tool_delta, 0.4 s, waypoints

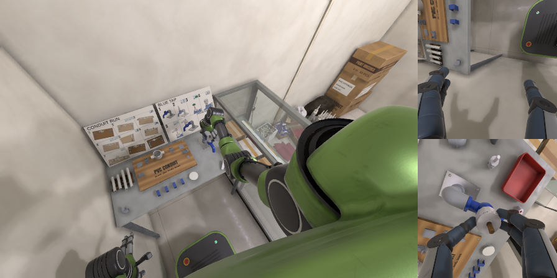R 5 843 633, 15 99 -9, 87 -17 -46, 32, tips 0 -25 145, 12 24 147, -12 24 146. L -295 789 3, -21 90 38, 43 43 -79, 126, tips 0 75 145, 12 -74 147, -12 -74 147. Camera 983, 0 80 60, 100 0 0

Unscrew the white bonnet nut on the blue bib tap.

R500500499500508456485t500529487i500476491m500478492 L500500500
